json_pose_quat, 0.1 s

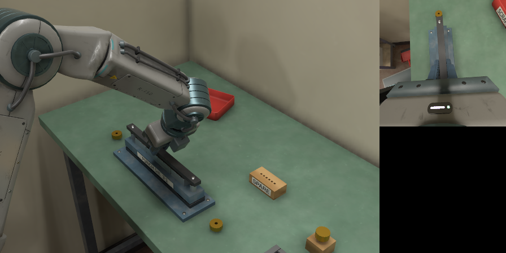R 580 28 86, 17 53 -83, 95 -31 -1, 18. Camera -74 -520 730, 67 47 -57, 57 -82 -2
{"arm": {"position": [0.580, 0.028, 0.086], "rotation": [0.174, -0.776, -0.559, -0.234], "gripper": 0.018}}

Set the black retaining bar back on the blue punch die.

{"arm": {"position": [0.579, 0.028, 0.083], "rotation": [0.174, -0.775, -0.560, -0.235], "gripper": 0.001}}
